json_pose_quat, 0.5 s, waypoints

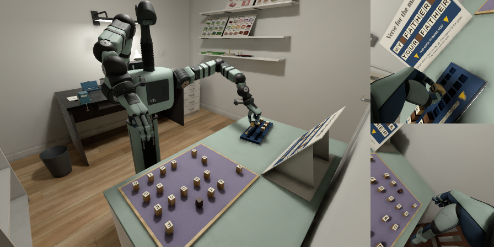R 482 -291 303, 0 0 -100, 100 0 0, 81, tips 13 -10 103, 18 89 104, 3 90 105, -11 90 102. L 490 430 92, -1 0 -100, -99 -11 1, 6, tips 12 -27 104, 13 -54 105, 5 -38 53, -8 -36 47. Base. Camera 924 -499 561, -67 59 -45, 66 75 -1
{"right": {"position": [0.482, -0.291, 0.303], "rotation": [0.001, -0.707, -0.707, 0.001], "gripper": 0.081, "thumb": [0.013, -0.010, 0.103], "index": [0.018, 0.089, 0.104], "middle": [0.003, 0.090, 0.105], "ring": [-0.011, 0.090, 0.102]}, "left": {"position": [0.490, 0.430, 0.092], "rotation": [0.003, 0.746, -0.666, -0.001], "gripper": 0.006, "thumb": [0.012, -0.027, 0.104], "index": [0.013, -0.054, 0.105], "middle": [0.005, -0.038, 0.053], "ring": [-0.008, -0.036, 0.047]}, "base": [0.000, 0.000, 0.000]}

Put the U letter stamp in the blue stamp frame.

{"left": {"position": [0.467, 0.572, 0.083], "rotation": [0.004, 0.767, -0.642, -0.002], "gripper": 0.000, "thumb": [0.014, -0.043, 0.099], "index": [0.016, -0.038, 0.099], "middle": [0.005, -0.037, 0.053], "ring": [-0.008, -0.035, 0.047]}}
